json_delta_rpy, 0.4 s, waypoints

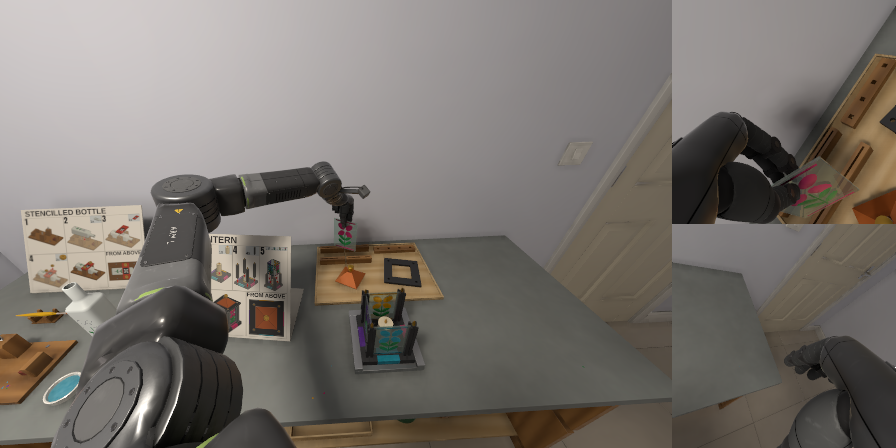R 417 -127 522, 0 0 -100, 100 0 0, 96, tips 15 -12 123, 21 106 124, 4 106 125, -13 107 122, -28 104 102. L 547 494 217, 1 1 -100, -94 -35 -1, 0, tips 15 -41 125, 24 -54 126, 6 -54 125, -10 -42 56, -22 -42 51. Base. Head 44 31. Camera 75 65 630, 59 59 -54, 70 -72 -2

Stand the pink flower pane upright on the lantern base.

{"right": {"position": {"x": 0.4, "y": -0.2, "z": -0.2}, "rotation": {"roll": 0.1, "pitch": 0.0, "yaw": 0.0}, "thumb": {"thumb_x": -0.1, "thumb_y": 0.0, "thumb_z": 0.0}}, "left": {"position": {"x": -45.3, "y": -131.8, "z": 50.1}, "rotation": {"roll": -0.5, "pitch": 0.4, "yaw": -27.8}, "thumb": {"thumb_x": 1.3, "thumb_y": -12.8, "thumb_z": -4.4}, "index": {"index_x": -1.7, "index_y": 6.8, "index_z": -2.5}, "middle": {"middle_x": -0.4, "middle_y": 5.3, "middle_z": -2.6}, "ring": {"ring_x": -0.2, "ring_y": -0.2, "ring_z": -0.2}, "little": {"little_x": 0.4, "little_y": 0.0, "little_z": -0.1}}, "base": {"forward": 0.1, "left": 0.1, "turn_left": 0.0}}
